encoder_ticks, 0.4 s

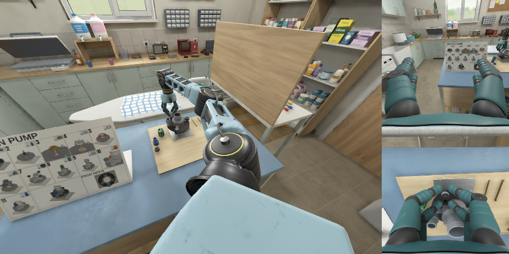R joints 66 66 -54 48 -106 95 -67, 471 -613 960, 0 0 -100, -70 -71 0, 9, tips 18 -13 131, 19 12 131, -19 13 133, -19 -14 133. L joints -7 28 63 131 109 -84 56, 369 361 1202, 78 -63 -7, -63 -77 -6, 112, tips 19 66 131, 19 -66 131, -19 -66 131, -19 66 131. Torso joints 715. Base. Head -65 42. Camera 87 -77 1422, 31 -67 -67, -91 -42 0
2804,2801,1436,2598,838,3124,1288,9,18,-13,131,19,12,131,-19,13,133,-19,-14,133,1969,2363,2770,3537,3291,1089,2680,112,19,66,131,19,-66,131,-19,-66,131,-19,66,131,715,0,0,2048,1304,2528

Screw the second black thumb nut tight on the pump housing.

2797,2788,1415,2599,849,3100,886,9,18,-13,131,19,13,132,-19,13,131,-19,-13,131,1968,2361,2770,3537,3290,1089,2679,112,19,66,131,19,-66,131,-19,-66,131,-19,66,131,715,0,0,2048,1304,2528
